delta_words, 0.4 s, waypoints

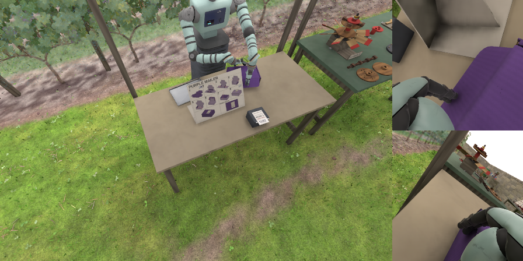R 341 1126 1343, 19 97 17, 97 -21 15, 81, tips 13 -11 103, 17 89 104, 4 90 105. L 376 1097 1173, 2 88 47, 5 -47 88, 81, tips 13 10 103, 17 -88 105, 3 -92 105. Base. Camera 1964, -3 85 53, 100 3 0

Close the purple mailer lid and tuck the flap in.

R near 1 tipaway 0t500501500i500500500m499500500 L right 1 up 11 near 4 tipnear 5t500500500i501497499m501505501 B500500500
